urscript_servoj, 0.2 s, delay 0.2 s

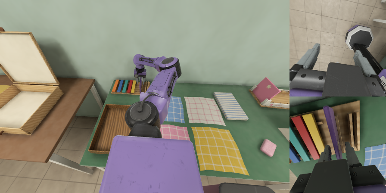R joints 80 117 75 68 -53 -83 63, 141 -784 84, 0 0 -100, -100 0 0, 40. L joints 92 113 120 124 -1 -159 85, 270 471 352, 0 0 -100, 0 -100 0, 94. Torso joints 755. Base. Head -86 48. Camera 56 -79 689, 5 -67 -74, -100 -7 0
servoj([1.3897, 2.0364, 1.3163, 1.1927, -0.9183, -1.4409, 1.0920]) # right
rq_move(147) # right
servoj([1.6129, 1.9765, 2.0970, 2.1724, -0.0226, -2.7781, 1.4896]) # left
rq_move(0) # left
set_torso([0.755])
set_base([0.000, 0.000, 0.0000])
set_head([-1.5007, 0.8378])

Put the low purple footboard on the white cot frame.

rq_move(255) # right
set_base([0.000, 0.000, 0.0004])
